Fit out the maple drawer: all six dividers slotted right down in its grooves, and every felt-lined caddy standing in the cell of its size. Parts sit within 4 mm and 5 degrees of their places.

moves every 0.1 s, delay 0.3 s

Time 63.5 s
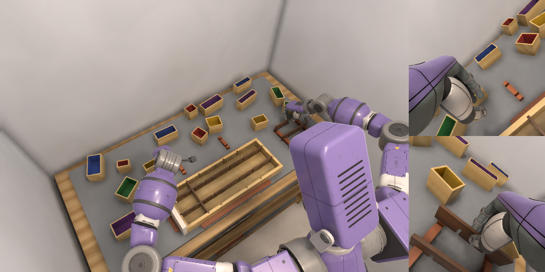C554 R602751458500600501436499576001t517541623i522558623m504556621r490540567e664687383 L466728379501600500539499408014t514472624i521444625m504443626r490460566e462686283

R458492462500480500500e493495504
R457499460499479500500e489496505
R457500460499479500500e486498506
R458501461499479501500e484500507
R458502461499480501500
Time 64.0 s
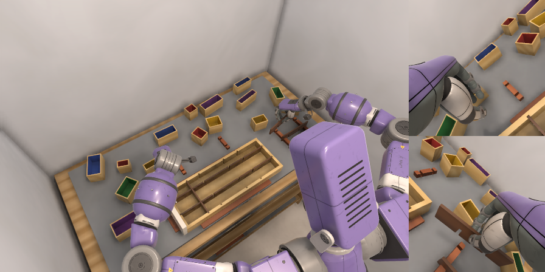C554 R585741442500600500417500556001t517541623i522558623m504556621r490540567e662683384 L466728379501600500539499408014t514472624i521444625m504443626r490460566e462686283

R458501461499480500500
R456501459499479500500
R458501461499479500500e470502509
R459502461499480501500e468500508
R458501461499480501500
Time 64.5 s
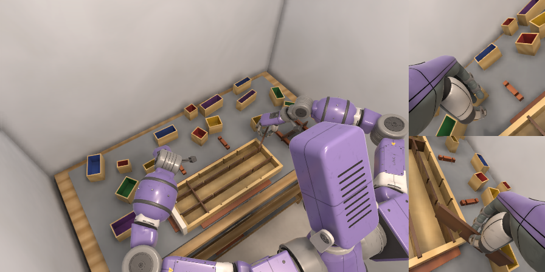C554 R563741422500600499402500522001t517541623i522558623m504556621r490540567e651684388 L466728379501600500539499408014t514472624i521444625m504443626r490460566e462686283

R457501460499480500500
R458501462500480500500
R457501460500479500500e457506502
R458501461499480500500e456504499
R457501460499480500500e452505496
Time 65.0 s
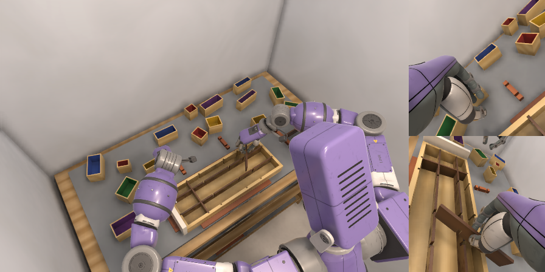C554 R541742402501600498401500485001t517541623i522558623m504556621r490540567e633685392 L466728379501600500539499408014t514472624i521444625m504443626r490460566e462686283

R457502461499480501500e450509493
R458502461499480501500e449509489
R462504464500481500500
R467506469500484500500
R477509479500489500500
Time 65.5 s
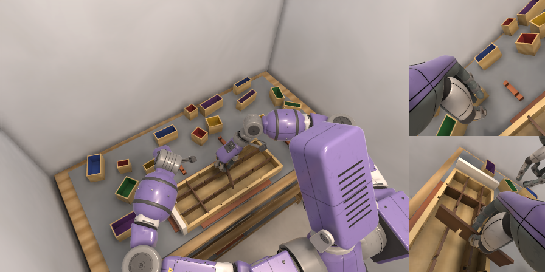C554 R519742382501600497413500451001t517541623i522558623m504556621r490540567e608689389 L466728379501600500539499408014t514472624i521444625m504443626r490460566e462686283

R486509488500494501500
R494506495
R498503498500499500500
hold
hold
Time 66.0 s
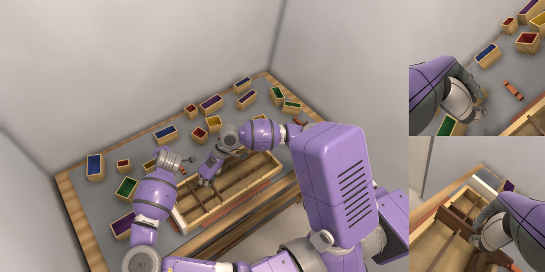C554 R506746370502600497425500434001t517541623i522558623m504556621r490540567e594693384 L466728379501600500539499408014t514472624i521444625m504443626r490460566e462686283

hold
R501502500503500501500
R501504499505499501500
R501505499504499500500
R500504499502500500500
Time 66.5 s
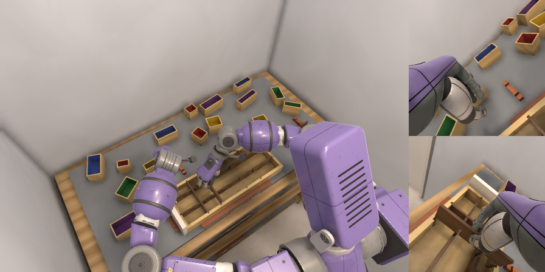C554 R506747370502600498426500433001t517541623i522558623m504556621r490540567e594693384 L466728379501600500539499408014t514472624i521444625m504443626r490460566e462686283

R499503500501501500500
R499502500500502500500
R499502499500503500500
R499502498
R500502499
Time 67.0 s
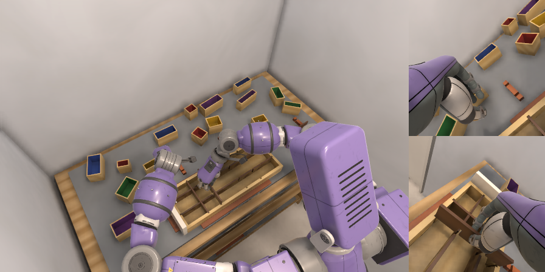C554 R506749370502600503426503433001t517541623i522558623m504556621r490540567e594693384 L466728379501600500539499408014t514472624i521444625m504443626r490460566e462686283

R502502500498499499500
R502503501498498499500
R500502500498497499500
R498502499498497499500
R498502499498497499500
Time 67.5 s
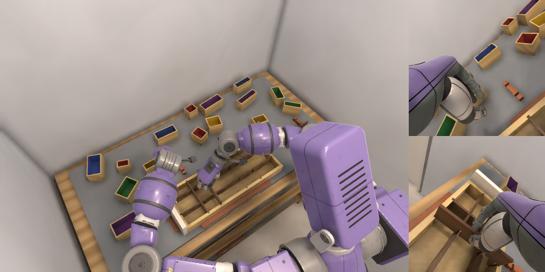C554 R506750369502600501425503434001t517541623i522558623m504556621r490540567e594694384 L466728379501600500539499408014t514472624i521444625m504443626r490460566e462686283

R500503501498500500500
R502503502498502502500
R503503501
R501501500499501501500
R500500500
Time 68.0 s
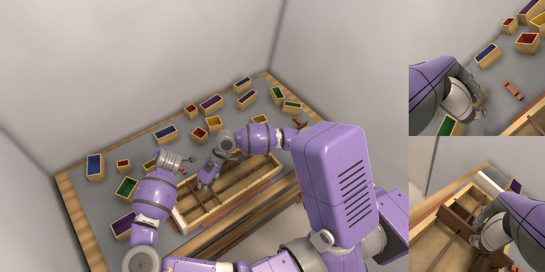C554 R506751369503600498426501432001t517541623i522558623m504556621r490540567e593696384 L466728379501600500539499408014t514472624i521444625m504443626r490460566e462686283

hold
hold
R500502500
R500505500e500499500
R500507500
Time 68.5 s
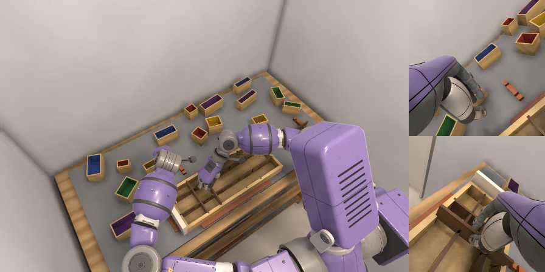C554 R506751369501600497426499433001t517541623i522558623m504556621r490540567e594697384 L466728379501600500539499408014t514472624i521444625m504443626r490460566e462686283

R500506500
R500506500
R500506500
R500506500
R500506500
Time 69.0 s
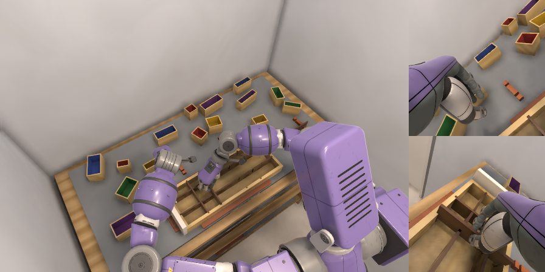C554 R506754369501600497426499433001t517541623i522558623m504556621r490540567e594698384 L466728379501600500539499408014t514472624i521444625m504443626r490460566e462686283

R500506500
R500506500
R500506500
R500506500
R499506500
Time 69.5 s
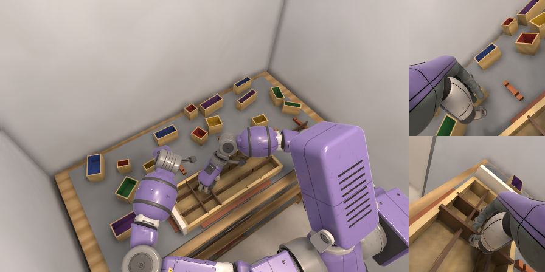C554 R506757369501600497426499433001t517541623i522558623m504556621r490540567e593700383 L466728379501600500539499408014t514472624i521444625m504443626r490460566e462686283

R499506500
R500504500
hold
hold
Rt498494500i500503500m500504500
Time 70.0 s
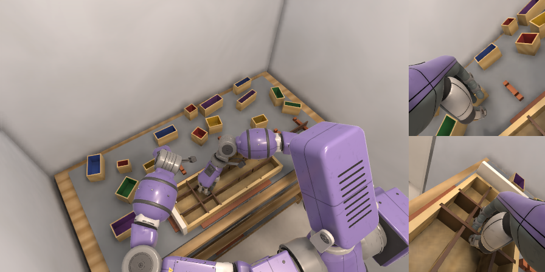C554 R506760369501600497426499433001t517541623i522558623m504556621r490540567e593701383 L466728379501600500539500408014t514472624i521444625m504443626r490460566e462686283

Rt499495499i499503500
Rt500495499i499504500m501504500
Rt499493500i499503500m500504500
Rt498494502i500504501m500504502
Ri500501501m500500502
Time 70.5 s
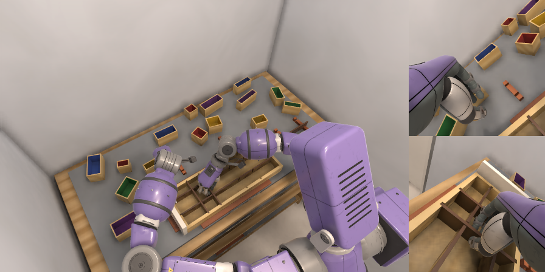C554 R506760370502600497426499433008t516537622i521561623m504559621r490540567e593702383 L466728379501600500539499408014t514472624i521444625m504443626r490460566e462686283

Rt498497502i500499501m500498501
Rm500498501
Rm500500501
Ri500500501m500501502
hold
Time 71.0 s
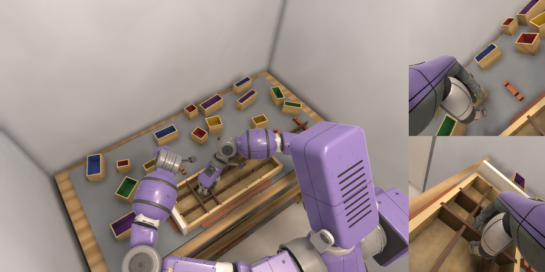C554 R506760369501600497426499433017t513529624i521563625m504561624r490540567e593702383 L466728379501600500539499408014t514472624i521444625m504443626r490460566e462686283

Rm500501501
R500499500t502500500i503501500m502503501
R500492500
R500483501m502502500
R503470503500501500500e505481505
R508463507500503500500e512475508
R522463517500510500500e530473514
R536471527500516500500e548478518
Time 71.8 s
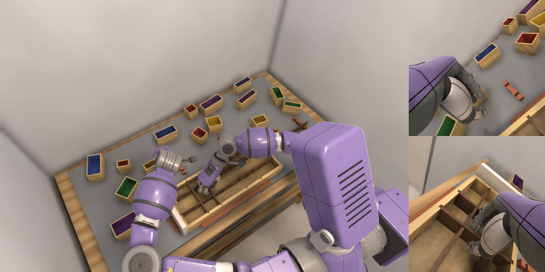C554 R506756370501600497425499433020t515529624i524564625m506564625r490540567e594698384 L466728379501600500539499408014t514472624i521444625m504443626r490460566e462686283

R546484536500520500500e559483517
R550496539500522500500e561490513
R550501539500523500500e560489507
R551504538500523499500
R550503538501522499500
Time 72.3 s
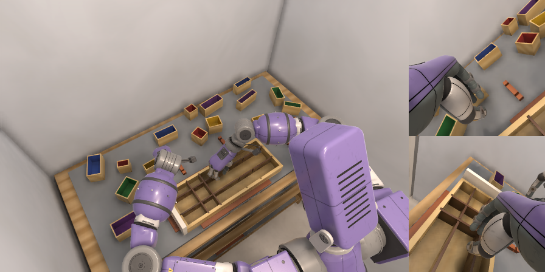C554 R522742382500600497412499453020t515529624i524564625m507565625r490540567e618687391 L466728379501600500539499408014t514472624i521444625m504443626r490460566e462686283

R550504539501523500500
R550504539500522500500e548497492
R551504540500523499500e546495489
R550504539501523499500e540496488
R551504539501523499500e539497486
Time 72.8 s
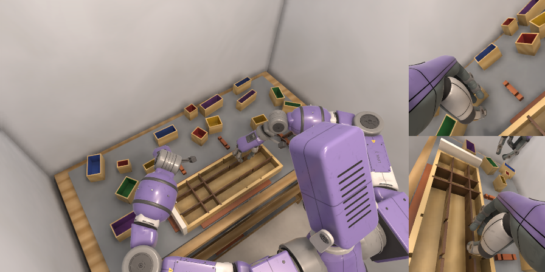C554 R548743401499600498400499492020t515529624i524564625m507565625r490540567e646685390 L466728379501600500539499408014t514472624i521444625m504443626r490460566e462686283

R550504539501522500500
R550504539500522499500
R551505539500523499500
R550504539501523499500e522501488
R550504539501523499500e518501489
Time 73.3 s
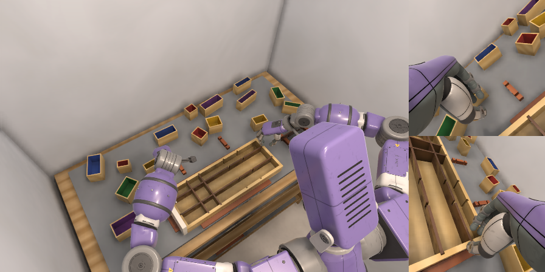C554 R574745421499600499405499532020t515529624i524564625m507565625r490540567e665685383 L466728379501600500539500408014t514472624i521444625m504443626r490460566e462686283

R547504538501522499500e514501491
R544506535500520499500e511501493
R537508529501516500500
R526510520501512500500
R516511512501507499500
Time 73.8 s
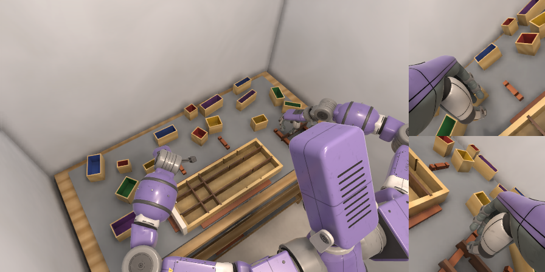C554 R599748441500600500425500567020t515529624i524564625m507565625r490540567e673685377 L466728379501600500539499408014t514472624i521444625m504443626r490460566e462686283

R507507505500503499500
R502503502
hold
hold
R500503499
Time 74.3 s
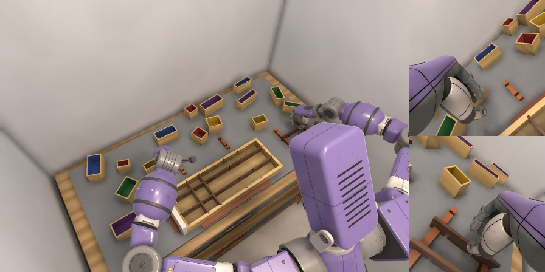C554 R609752448500600500436500577020t515529624i524564625m507565625r490540567e675687377 L466728379501600500539499408014t514472624i521444625m504443626r490460566e462686283

R500508499
R501514499500501500500
R500517499
R500517499
R500514500
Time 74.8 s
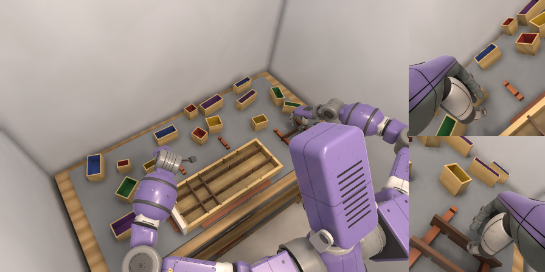C554 R610755448500600500436500577020t515529624i524564625m507565625r490540567e674688377 L466728379501600500539499408014t514472624i521444625m504443626r490460566e462686283

hold
R500502500
hold
hold
Rt501510499i498493498m498493497
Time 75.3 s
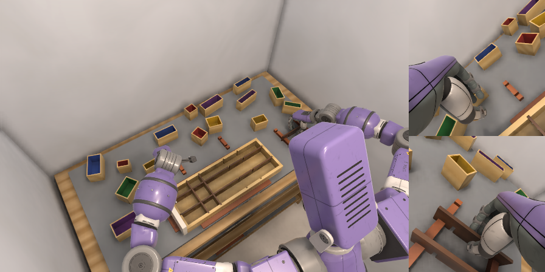C554 R610760448500600500437500577020t515529624i524564625m507565625r490540567e674690377 L466728379501600500539499408014t514472624i521444625m504443626r490460566e462686283

Rt501513497
Rt501513497i498493498m499493497
Rt502513496i499493497m500493496
Rt502513495m500493496
Rt502515494i499493497
Rm500493496
Ri499493497
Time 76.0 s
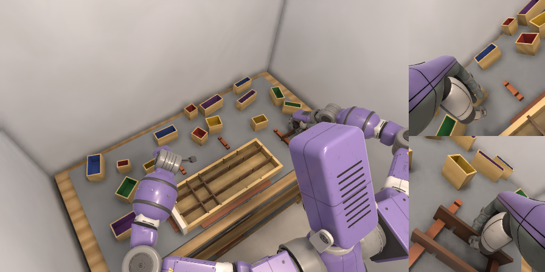C554 R610760448500600500437500577002t516540623i522557623m505556621r490540567e674690377 L466728379501600500539499408014t514472624i521444625m504443626r490460566e462686283

hold
hold
R500492500
R499483500
R498471499500502500500e504487496
R494464495500504500500
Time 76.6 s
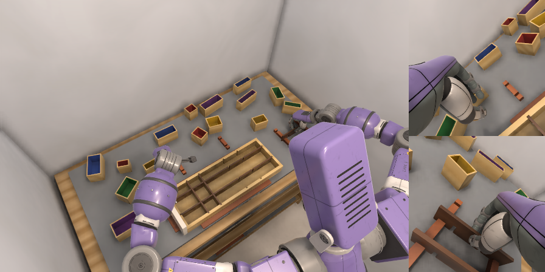C554 R610759448500600500437500577001t516541623i521557623m504556621r490540567e674690377 L466728379501600500539499408014t514472624i521444625m504443626r490460566e462686283

R484463487500511500500
R474469478500518500500
R467479473500524501500
R464491471500526501500
R462498469500528501500e469488517
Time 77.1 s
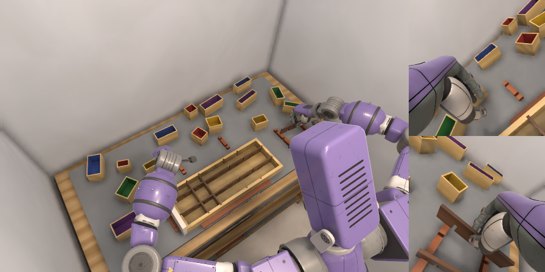C554 R604743443500600500449500586001t517541623i521558623m504555620r490540567e675683376 L466728379501600500539499408014t514472624i521444625m504443626r490460566e462686283

R462501469500527501500e461486519
R463501469500527501500e457489519
R462501468499528501500e448494520
R463501470499527501500e443495517
R462502469500527501500e439494513
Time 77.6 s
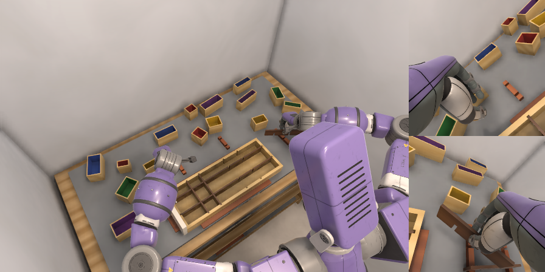C554 R584741427499600501493499600001t517541623i521558623m504555620r490540567e659678384 L466728379501600500540499408014t514472624i521444625m504443626r490460566e462686283

R462503469500527500500
R462500469500528500500
R461501468500528501500e436502500
R464503469500526501500e439495493
R467504472500524500500e441489487
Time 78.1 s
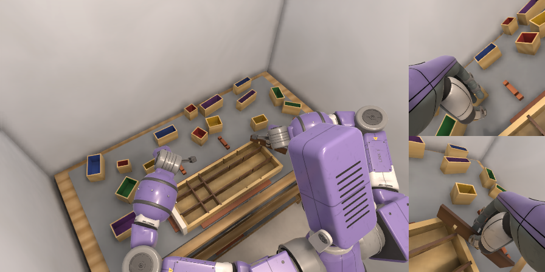C554 R565742412498600502540499591001t517541623i521558623m504555620r490540567e629676390 L466728379501600500539500408014t514472624i521444625m504443626r490460566e462687283

R471507476500521500500e450494486
R480508484501514501500e467501490
R489510491500508500500
R495506497500504500500
R498502499
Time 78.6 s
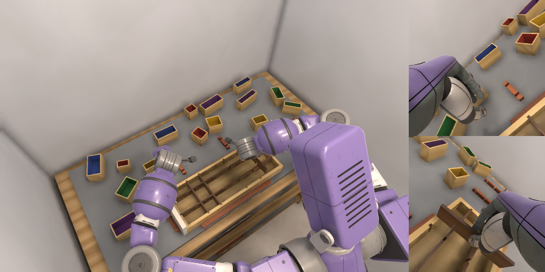C554 R549745399498600503572499569001t517541623i521558623m504555620r490540567e602674386 L466728379501600500540499408014t514472624i521444625m504443626r490460566e462686283

hold
hold
R500501500499499501500
R501503501496497503500
R501505501494495504500
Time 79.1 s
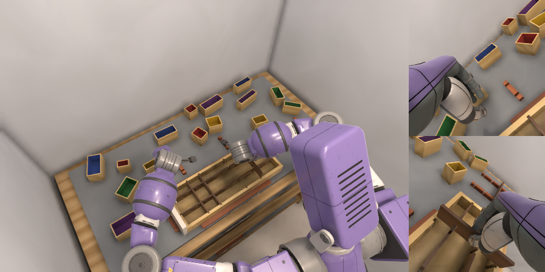C554 R548746398498600503575499566001t517541623i521558623m504555620r490540567e600676385 L466728379501600500539499408014t514472624i521444625m504443626r490460566e462686283

R501505501494496504500
R500504500
R501503501499500500500
R501503501500502500500
R502503501500503500500
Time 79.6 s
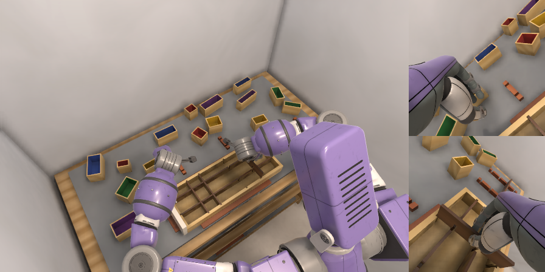C554 R548748398493600496571508570001t517541623i521558623m504555620r490540567e604677387 L466728379501600500539499408014t514472624i521444625m504443626r490460566e462686283

R502502501500503500500
R500502501
R498502500501500500500
R498503500502498501500
R499502500502497501500
